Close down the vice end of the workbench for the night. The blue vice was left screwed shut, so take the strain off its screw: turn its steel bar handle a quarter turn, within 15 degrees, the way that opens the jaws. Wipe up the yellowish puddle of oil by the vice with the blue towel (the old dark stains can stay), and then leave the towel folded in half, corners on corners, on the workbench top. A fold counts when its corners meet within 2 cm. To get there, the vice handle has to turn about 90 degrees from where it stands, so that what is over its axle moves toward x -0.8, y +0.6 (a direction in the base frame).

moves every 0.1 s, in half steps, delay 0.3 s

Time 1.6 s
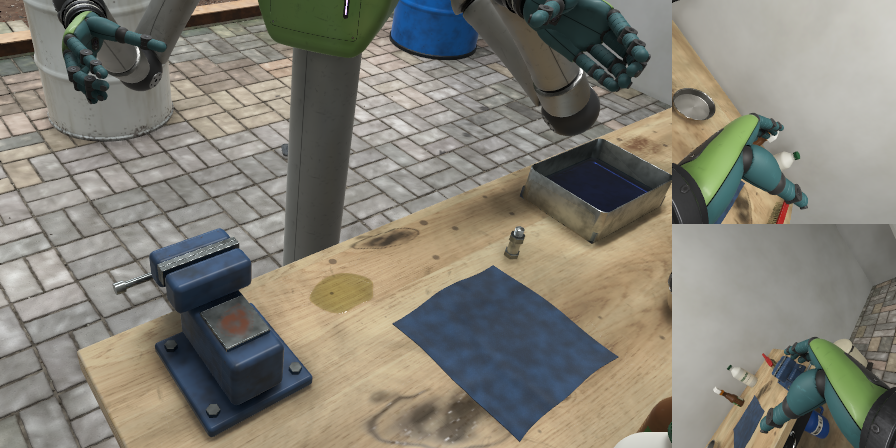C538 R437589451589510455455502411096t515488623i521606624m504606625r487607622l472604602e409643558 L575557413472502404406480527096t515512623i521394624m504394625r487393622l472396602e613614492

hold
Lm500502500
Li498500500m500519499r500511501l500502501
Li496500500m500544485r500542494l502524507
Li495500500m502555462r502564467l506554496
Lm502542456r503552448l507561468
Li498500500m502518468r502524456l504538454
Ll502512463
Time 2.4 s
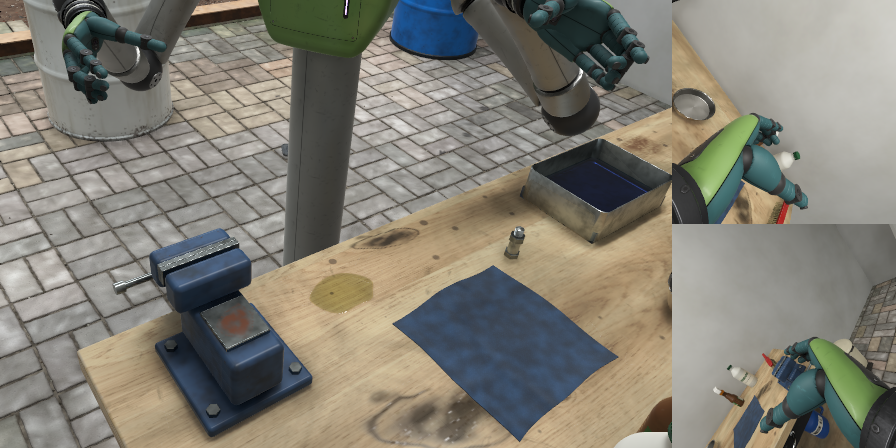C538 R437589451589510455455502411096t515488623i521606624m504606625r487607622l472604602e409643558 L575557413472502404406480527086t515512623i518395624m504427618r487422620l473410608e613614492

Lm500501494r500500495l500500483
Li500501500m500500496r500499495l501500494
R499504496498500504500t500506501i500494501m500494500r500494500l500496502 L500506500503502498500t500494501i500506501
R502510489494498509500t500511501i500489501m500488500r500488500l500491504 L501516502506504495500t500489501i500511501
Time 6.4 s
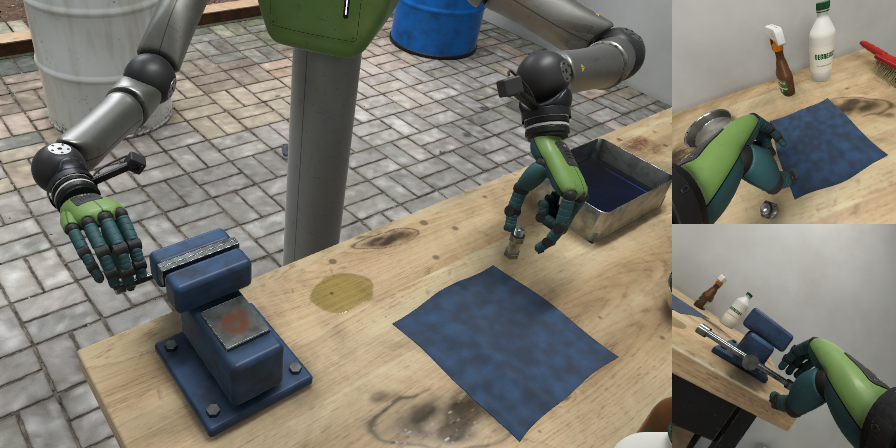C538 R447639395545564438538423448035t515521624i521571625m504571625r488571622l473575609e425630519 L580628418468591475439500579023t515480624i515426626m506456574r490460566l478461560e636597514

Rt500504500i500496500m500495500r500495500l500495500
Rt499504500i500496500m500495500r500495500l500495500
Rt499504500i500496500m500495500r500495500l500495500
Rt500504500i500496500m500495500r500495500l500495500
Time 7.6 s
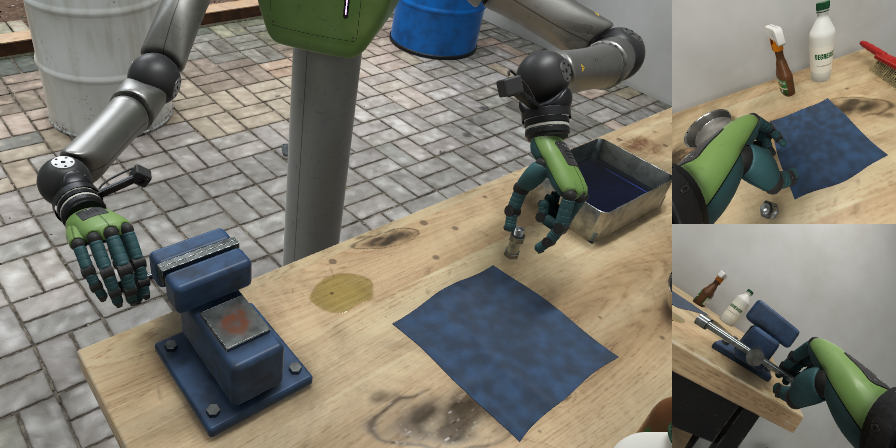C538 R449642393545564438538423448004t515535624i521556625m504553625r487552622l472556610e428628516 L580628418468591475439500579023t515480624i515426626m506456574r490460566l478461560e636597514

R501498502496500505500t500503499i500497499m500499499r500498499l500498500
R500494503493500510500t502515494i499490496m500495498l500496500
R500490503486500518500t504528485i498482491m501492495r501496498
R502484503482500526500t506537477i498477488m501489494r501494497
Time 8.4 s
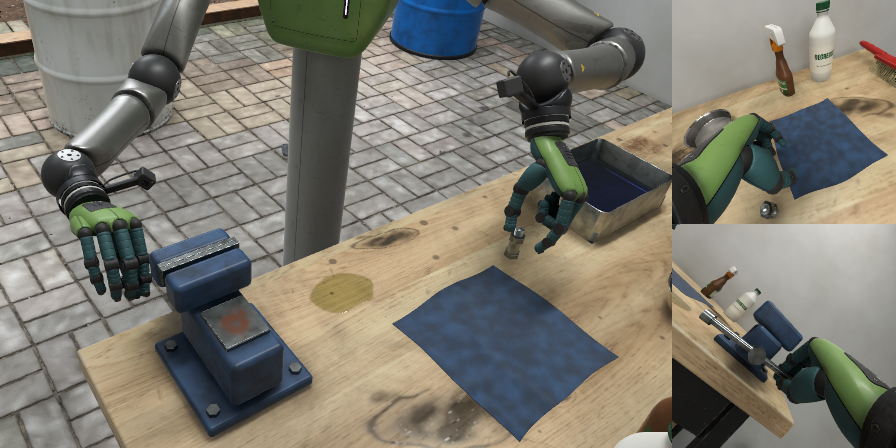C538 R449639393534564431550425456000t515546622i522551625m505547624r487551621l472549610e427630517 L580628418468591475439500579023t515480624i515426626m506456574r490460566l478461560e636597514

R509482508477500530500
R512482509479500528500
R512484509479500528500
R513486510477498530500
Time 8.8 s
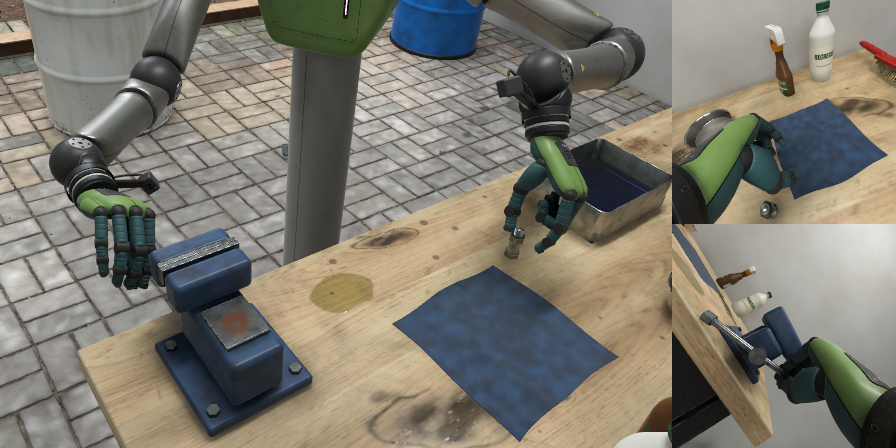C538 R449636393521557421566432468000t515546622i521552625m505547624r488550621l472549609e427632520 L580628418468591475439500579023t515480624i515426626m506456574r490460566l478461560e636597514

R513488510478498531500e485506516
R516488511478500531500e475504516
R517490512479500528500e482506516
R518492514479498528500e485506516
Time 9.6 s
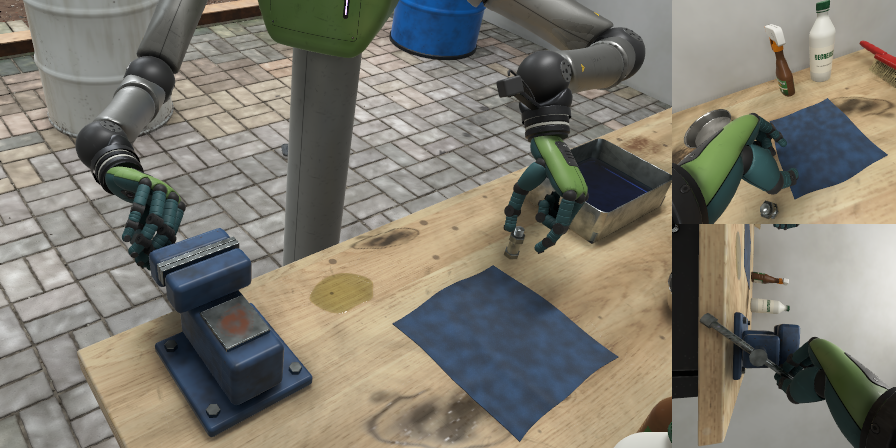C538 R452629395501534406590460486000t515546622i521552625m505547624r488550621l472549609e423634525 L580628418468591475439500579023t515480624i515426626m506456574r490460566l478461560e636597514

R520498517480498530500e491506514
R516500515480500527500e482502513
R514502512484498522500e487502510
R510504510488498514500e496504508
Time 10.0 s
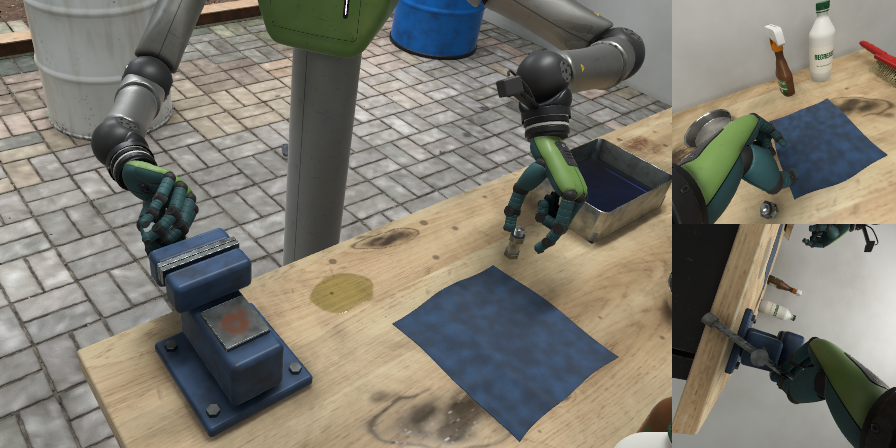C538 R455627397495518402597479491000t515547622i521552625m505547624r488549621l472549610e421635527 L580628418468591475439500579023t515480624i515426626m506456574r490460566l478461560e636597514

R508504507e499504506
R504504505500500503500e501504504
Rr500497499e502502503
hold
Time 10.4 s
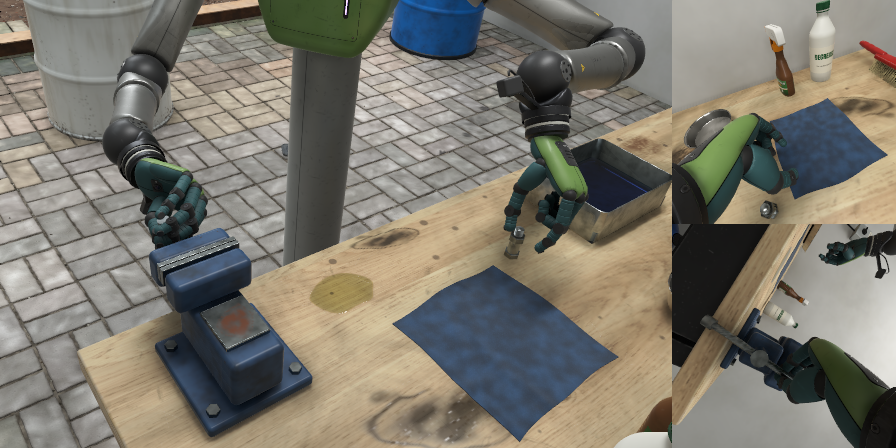C538 R457626399493506400599492493000t515547622i521552625m505547624r488549621l472549610e418635529 L580628418468591475439500579023t515480624i515426626m506456574r490460566l478461560e636597514

Rt504525486i498482492m500493497r500498499
R504504505t501509496i499494498m500498499r501499500
Rt500499500i499500500m500501500r501500500l500501500
Rt500499500i499501500r500501500
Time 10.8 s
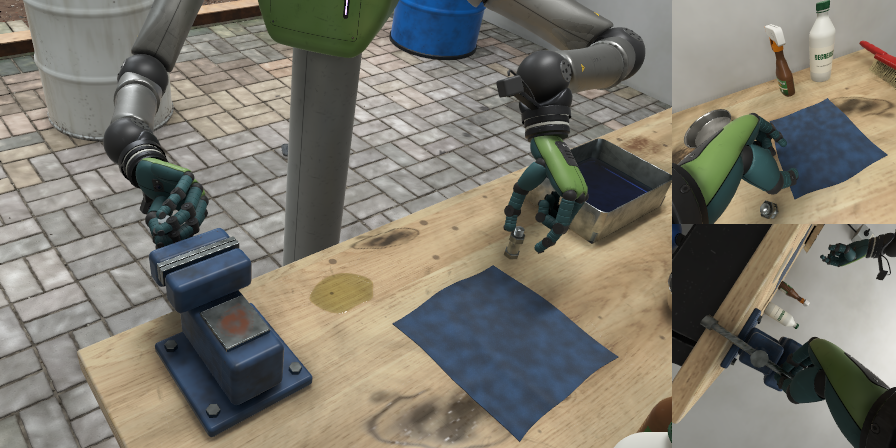C538 R457626399493507400599493493000t515547622i521552625m505547624r487549621l472549610e419635529 L580628418468591475439500579023t515480624i515426626m506456574r490460566l478461560e636597514

Rt500499500i500501500m500502500r500502499l500502500
Rt500499500i500502499m500503500r500503500l501503500
Rt499494500i500507500m500508500r500504499l501510501
Rt499486502i500511500m500511501r499518501l503516500
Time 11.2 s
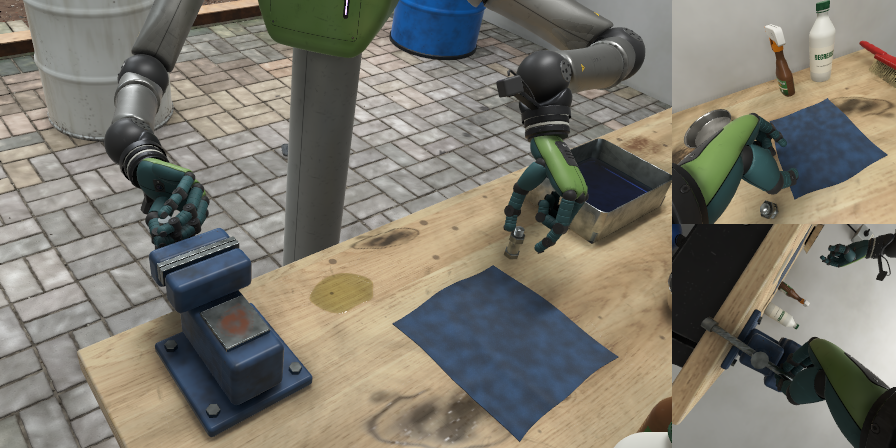C538 R457626399493507400599493493000t515544622i521554626m505548624r488550622l471550610e419636529 L580628418468591475439500579023t515480624i515426626m506456574r490460566l478461560e636597514

Rt499480502i500515500m500515501r500519500l504526498
Rt500481502i500514500m500518501r500514500l501514499
Rm500514501r500509500l500510499
hold
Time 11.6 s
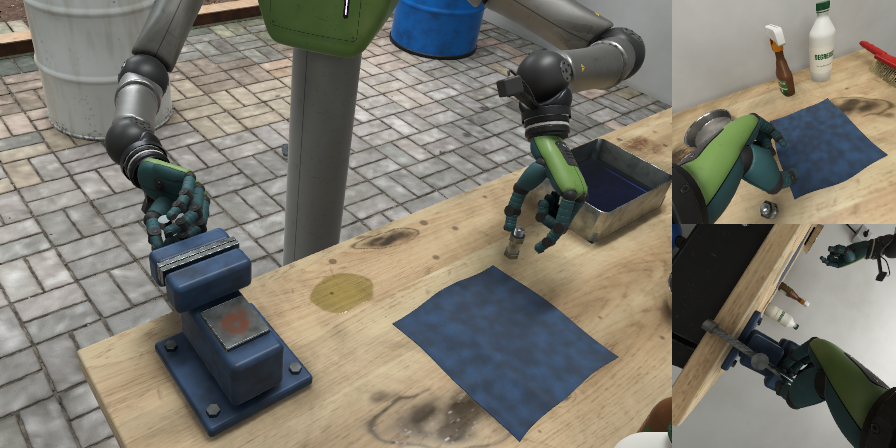C538 R457627399493507400599493493004t515539623i521560626m505555624r488557621l471560610e419636530 L580628418468591475439500579023t515480624i515426626m506456574r490460566l478461560e636597514

Rm499505501l500502500
R502500499i500501499m499505500 L500500500
Ri500502499m499505500
Ri500501499m500505500
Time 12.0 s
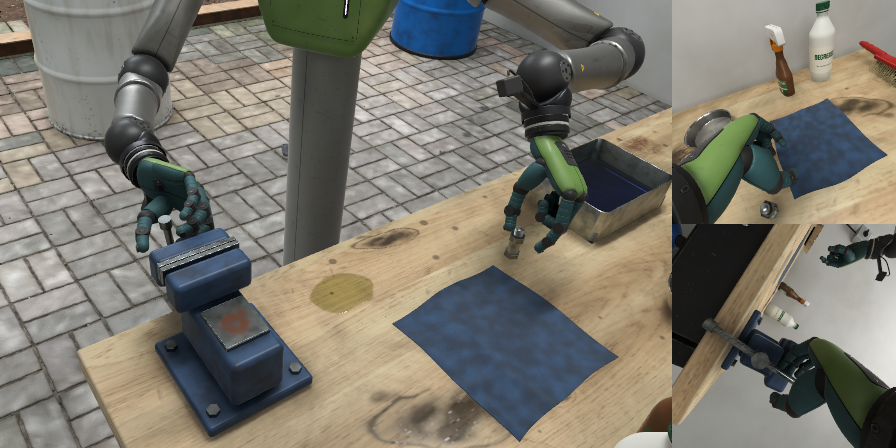C538 R457627399493507400599492493037t515520625i521573626m505571625r487574622l473577609e419636530 L580628418468591475439500579023t515480624i515426626m506456574r490460566l478461560e636597514

Rm500506501
Ri500500501
hold
R503500498m500506501
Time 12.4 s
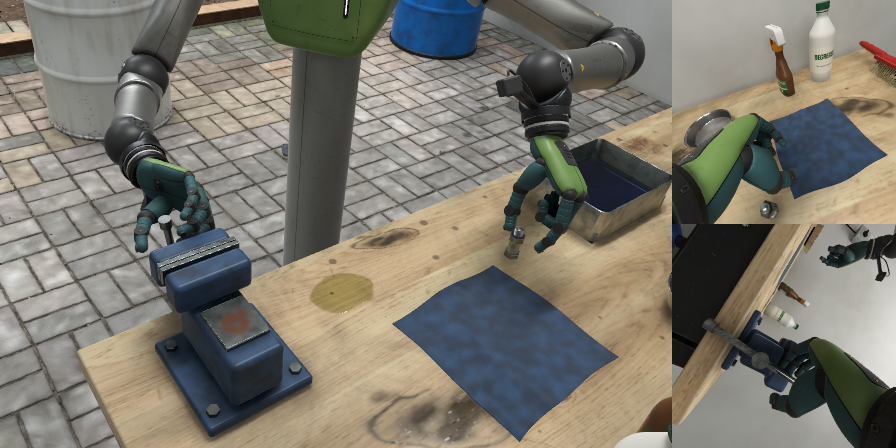C538 R457627399493507400599492493039t515520625i521575625m504572624r487575622l473577609e419636530 L580628418468591475439500579023t515480624i515426626m506456574r490460566l478461560e636597514

hold
hold
R504498512m499507502 L502506499
R507496530500500500500i500500499 L503512498
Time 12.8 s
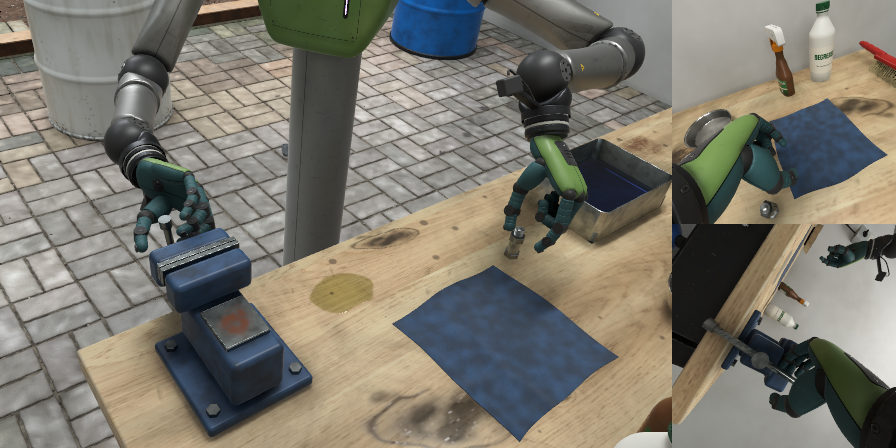C538 R457627400493507400599492493039t515520625i521574626m504573625r487575622l473577609e419636530 L580628418468591475439500579023t515480624i515426626m506456574r490460566l478461560e636597514

R510492553m500502501 L506522495500498500500
R514484572502500499500m501496499 L507528492
R530466577511500494500e499524548 L507532492500498500500e497510502
R548450571518502491500m500496499e538534531 L508534494500496500500e497510502
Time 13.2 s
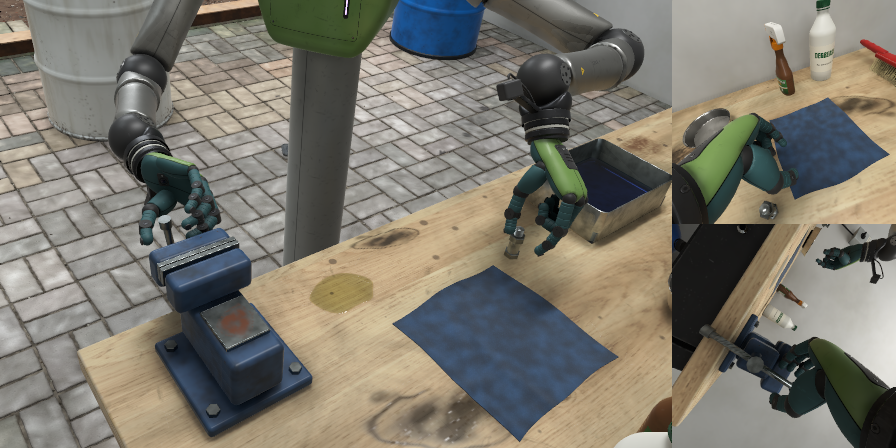C538 R458626404494507400599492493042t515520625i521574625m503579627r487575622l473577609e417637532 L580630418468591475439500579023t515480624i515426626m506456574r490460566l478461560e635598514

R560454553523504488500e554528509 L510534493
R565470537526504485500e542512489 L507532492500498500500
R562486519528504484500e531500474 L505530494500498500500
R559496506532504483500e531494464 L506528495500496500500
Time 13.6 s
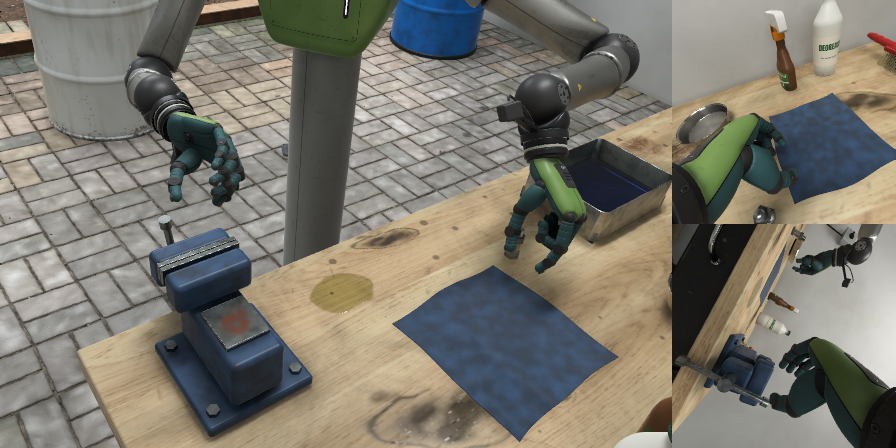C538 R466619420493516402599489491040t515520625i521574625m504575625r487575622l473577609e418642542 L582637416469591475437500577023t515480624i515426626m506456574r490460566l478461560e635600515

R558508494532504483500e525486456 L505520496
R562516489532504483500e517480452 L500514497
R564518485532504483500e514474452 L500510500
R565520484532504483500e513470448 L500510500
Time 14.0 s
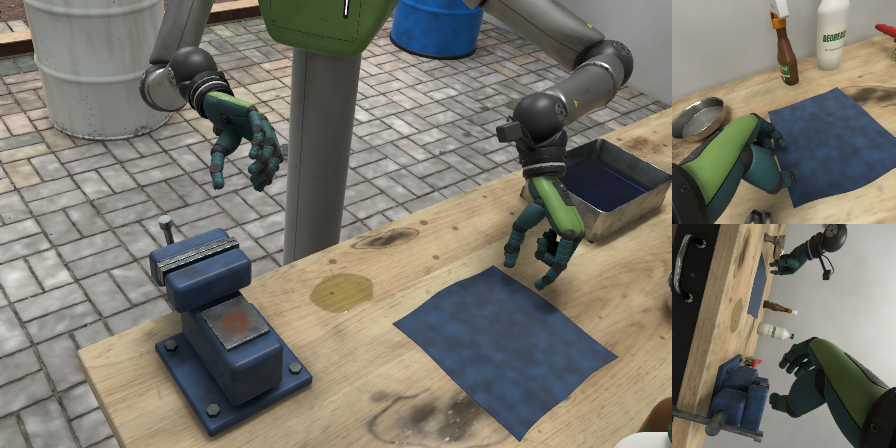C538 R479617424494539408597480485040t515520625i521574625m504574625r487575622l473577609e426643537 L583643415469591474435500576023t515480624i515426626m506456574r490460566l478461560e633604516

R565520484532504483500e512468449 L502510499
R564520482532504483500e512464449 L500510500
R564522482532504483500e514462449 L500510500
R564522482531504482500e526468455 L500512500
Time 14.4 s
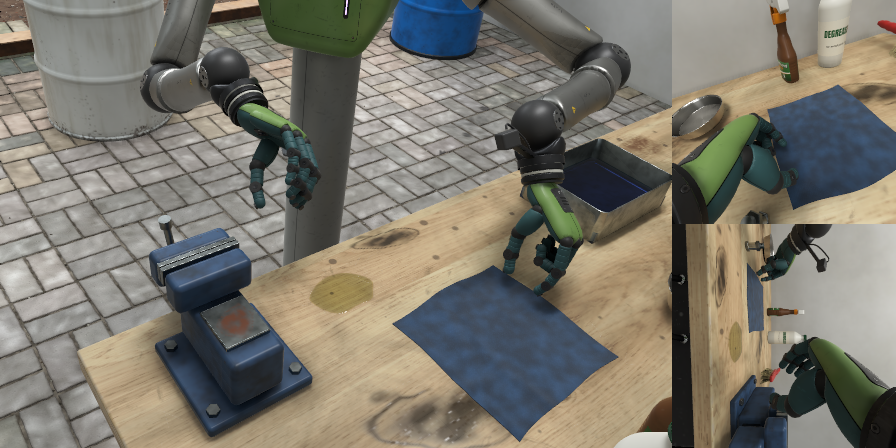C538 R493622421497560420593473476040t515520625i521574625m504574625r487575622l473577609e430638527 L583646415469591474435500576023t515480624i515426626m506456574r490460566l478461560e633605516

R562522483530504483500e538474461 L500510500
R565522484531502484500e534466459 L500510500
R564522482532502483500e526456455 L500510500
R561522482532504483500e524450455 L500510500
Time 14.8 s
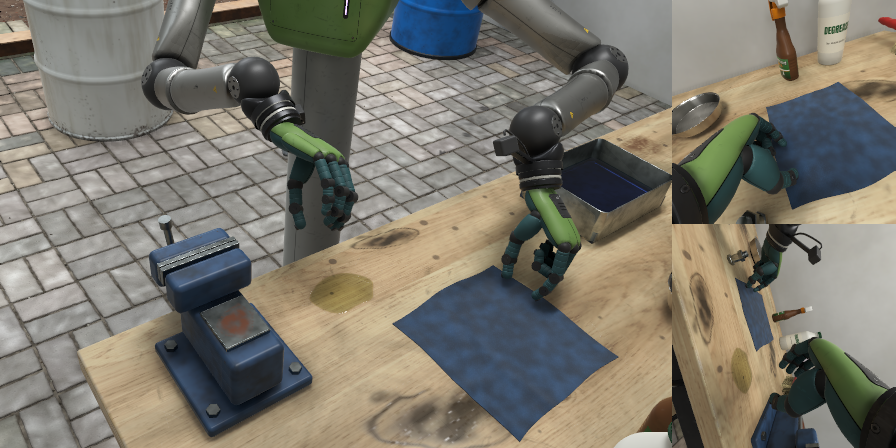C538 R508627417504577437588468466040t515520625i521574625m504574625r487575622l473577609e434630516 L583648415469591474435500576023t515480624i515426626m506456574r490460566l478461560e632606516

R561522482531504484500e528448457 L500508500
R563522481530504483500e533448460 L500506500
R563524481531504482500e540448463
R560522483530504483500e546448468
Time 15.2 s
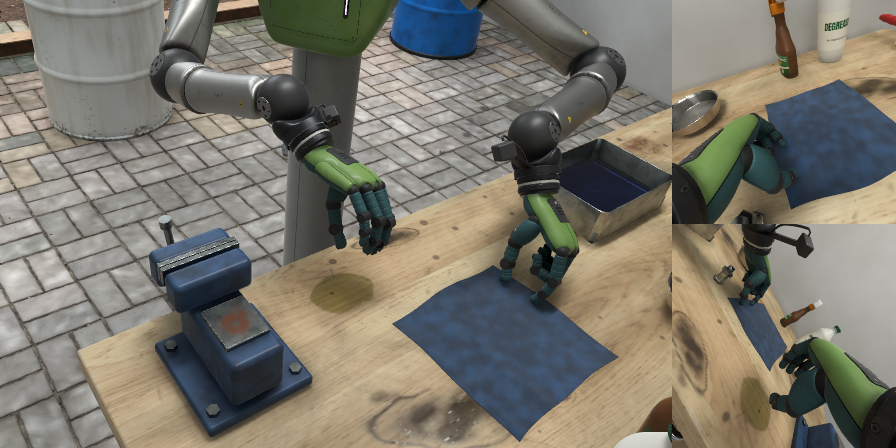C538 R522633414512590457584467456040t515520625i521574625m504574625r487575622l473577609e441621506 L583650415469591474435500576023t515480624i515426626m506456574r490460566l478461560e632607517

R545516486523504488500e539456476
R528510491514502492500e526470485
R514506495506502495500e514484492
hold
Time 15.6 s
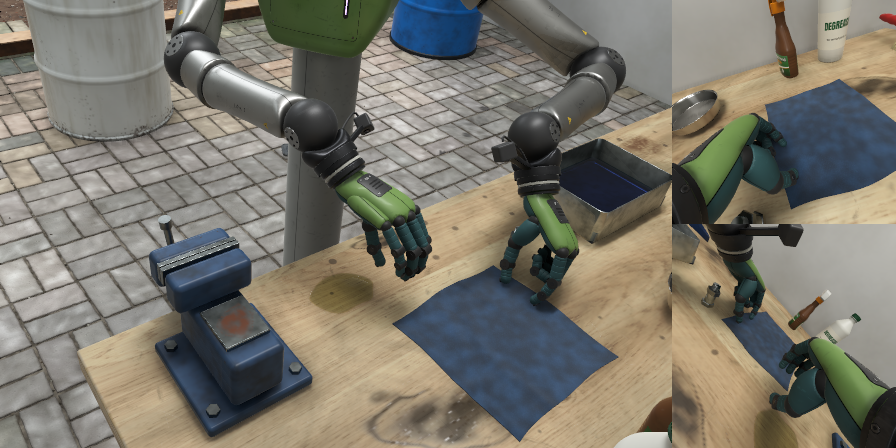C538 R536638411523595478578468446040t515520625i521574625m504574625r487575622l473577609e450610498 L583650414469591474435500576023t515480624i515426626m506456574r490460566l478461560e632608517

R500500500500500500500
hold
Ri500500501
Rt516507500i501511501m500505501r500501500
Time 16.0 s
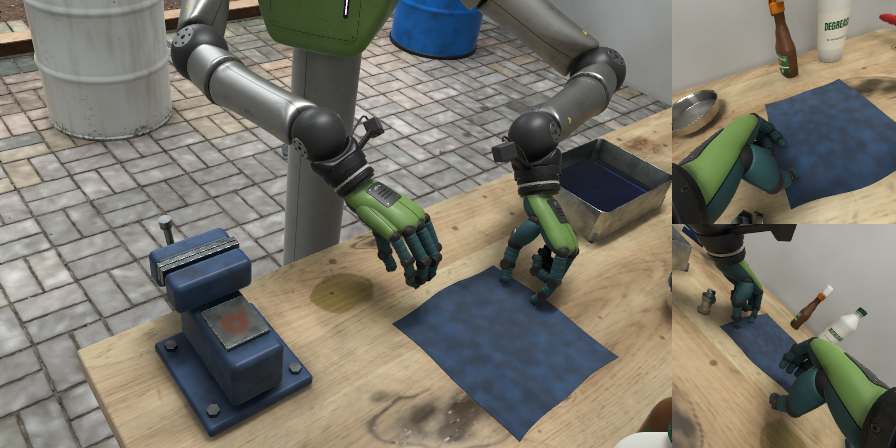C538 R539639411525595482577469444040t515520625i521574625m504574625r487575622l473577609e453605496 L583650414469591474435500576023t515480624i515426626m506456574r490460566l478461560e632608517

Rt540525493i502533496m500526503r500512501l499504500
Rt551546477i504553484m500549497r498529500l495515497 Lt499500501
Rt537561461i504551476m500564482r496557485l491529490
Rt503563454i503536476m501548479r496552480l490536481
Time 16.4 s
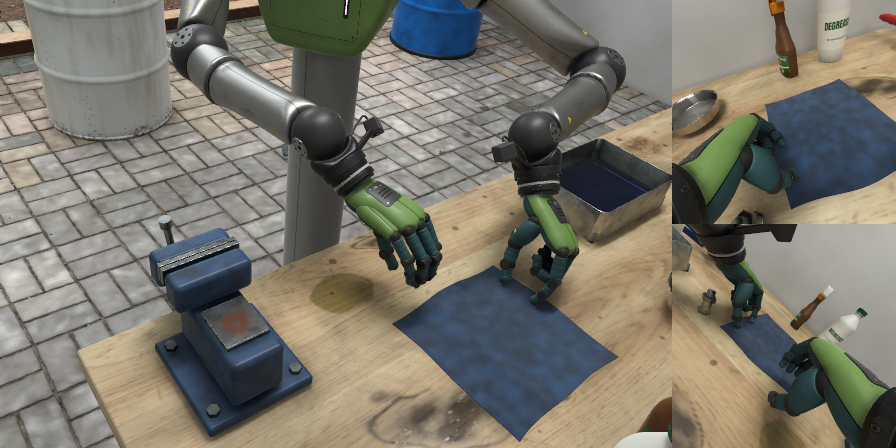C538 R538639411525595482577469444041t523523625i522581626m504577626r487575622l472577609e453605496 L583650414469591474435500576023t515480624i515426626m506456574r490460566l478461560e632608517

Rt487543469i502516486m501529481r497537478l493529481
Rt490519485i501507493m501513488r499515487
Rt493506496i501503497r500507493l498507492
R500504500t496501500i500502498m500503496
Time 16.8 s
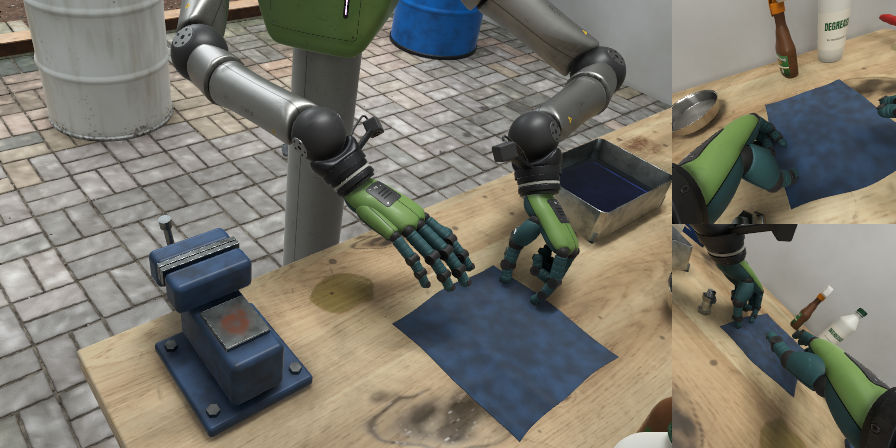C538 R538639411525595482577469444035t568592582i526639601m504645611r483634608l463611596e453605496 L583650414469591474435500576023t515480625i515426626m506456574r490460566l478461560e632608517

R500518500m500502498e500498500 Lt500500499
R500536500e499498498
R499562498m500502497e503498500
R500582500m500502497e511502502
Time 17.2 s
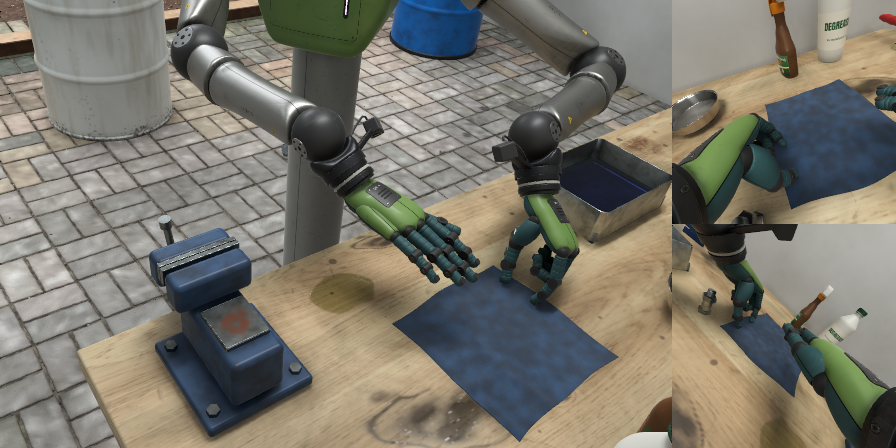C538 R539640411525595482577469444029t556604574i527643597m505652604r483645598l460622585e453606496 L583650414469591474435500576023t515479625i515426626m506456574r490460566l478461560e632608517

R500578500t500501500m500500499e515506504
R500560500m500499501e518506504
R498546501e517504502
R500534500e514502502 Li500501499
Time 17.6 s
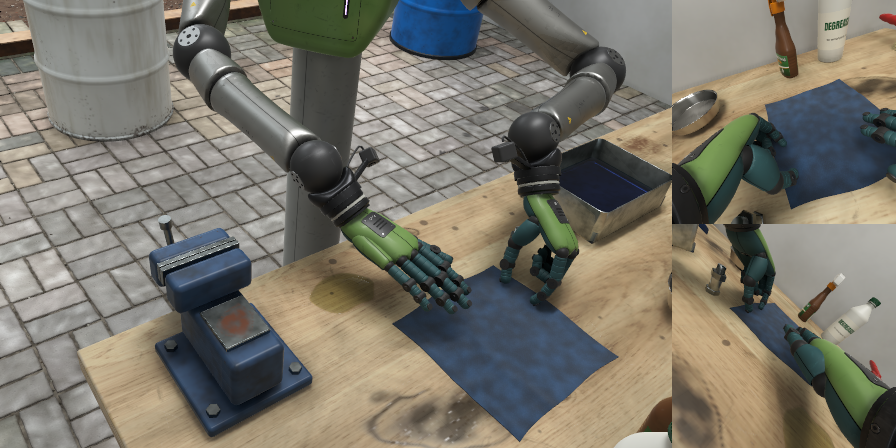C538 R539654411525595482577469444030t555604574i527643597m505655601r483645598l460623585e454605496 L583650414469591474435500576023t515480624i515426626m506456574r490460566l478461560e632608517

R500524500t501500500 Lt499500500
R500518500
hold
Rm499497504
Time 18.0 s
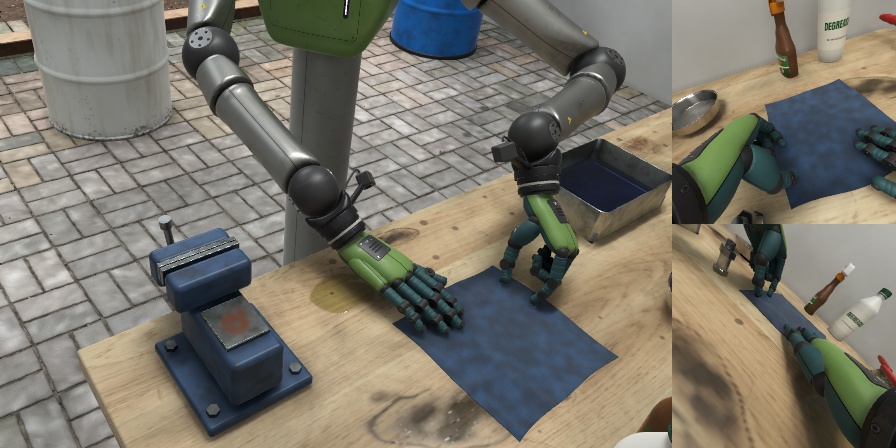C538 R539663411526595482577469444030t555604574i527644596m505655600r483646597l460623585e458606497 L583650415469591474435500576023t515480624i515427625m506456574r490460566l478461560e632608517

Rt498500500i500498503m499496505r499497503 Lt499500501i500499501
R498508501t499500500m499495506
Ri500497504r499496504
R493508500m500494506 L494504499
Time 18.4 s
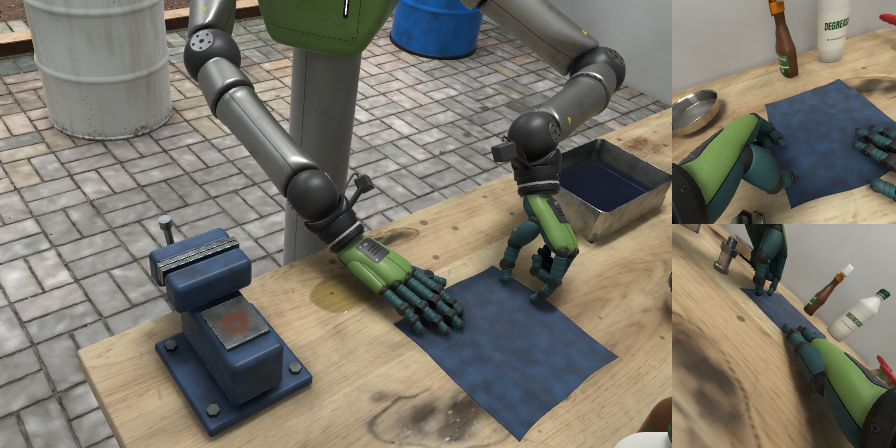C538 R539664410527594480576467445032t557604574i527645595m505656599r483647595l460623585e458608498 L583650415469591474435500576023t515479624i515427625m506456574r490460566l478461560e632608517

R486510501i501497503m500494507r500496504 L489506498t499501500
R474510499i501497503m500494507 L478508497
R463512498i500497503m500494507r500497504 L468508494500502500500
R455512496504502505500i500496503m500493507 L460508493
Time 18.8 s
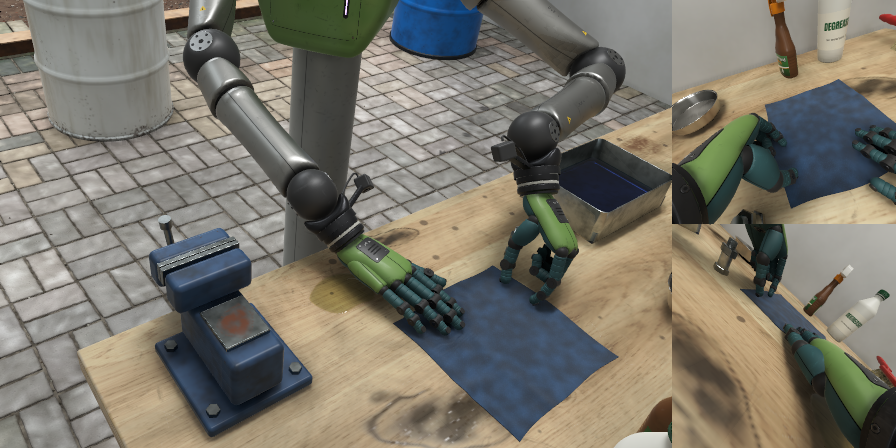C538 R539663410527594480576467445031t556604574i527645596m504655600r482646596l460623585e458608498 L583650414469591474435500576022t514478625i515426626m506456574r490460566l478461560e632608516

R448512497505506504500m499493508 L451508492500504500500t501504500
R445512496i499496504r499496505 L448508491t501505500
R443512498506504505500m499493508 L447508490500504500500
R445512496506506505500i499496505m499492508e460494500 L447506490500504500500t500505500
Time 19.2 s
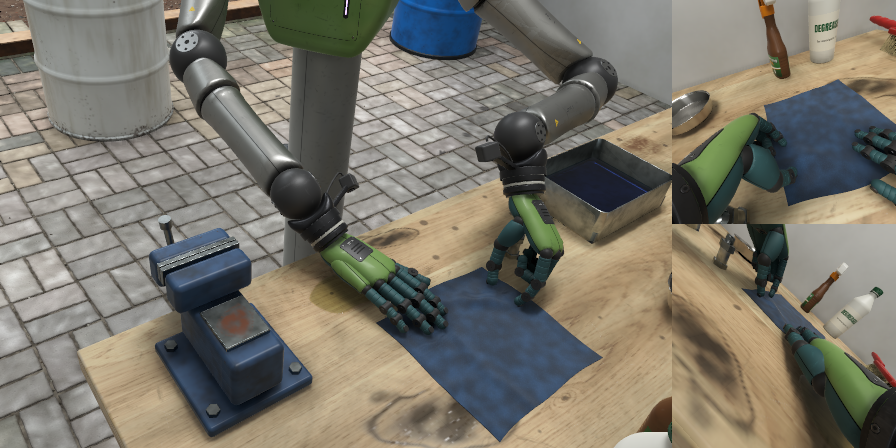C538 R532663410527594480576466445030t556604574i527644596m505655600r483645597l460623585e452609498 L576650413468591474436500577021t514477624i515426626m506456574r490460566l478461560e628612514

R442514496i499497504e460492500 L447506490500504500500
R442514496505506504500m498492508r499496504e462496503 L447506490500504500500i500501499
R443514498506506505500 L450506490500504500500t500502501
R443514498506506505500m498492508 L448506491500504500500t500501501
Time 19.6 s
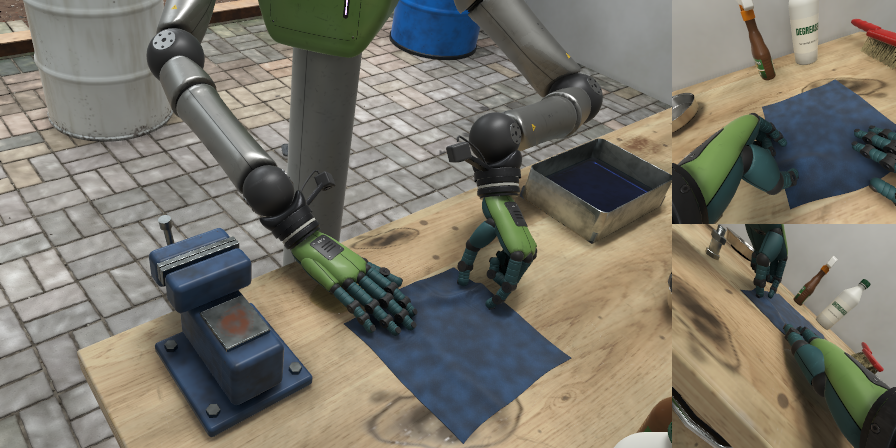C538 R521663409526594479574466442030t556604574i527643597m505654601r483645598l460623585e442609499 L565650411468591475439500579024t515481624i515426626m506456574r490460566l478461560e622618508

R444514499 L450506493499504498500t500497500i500504499
R448516507506504505500m498492509 L452506499499504498500t501490498i501511498m500500497r500500498l501500498
R451516512506504505500 L456506505t501485497i501516497r500500497
R461516514 L464506509500502500500t500504501i499496501m500500501r500500501l501500500e484508492
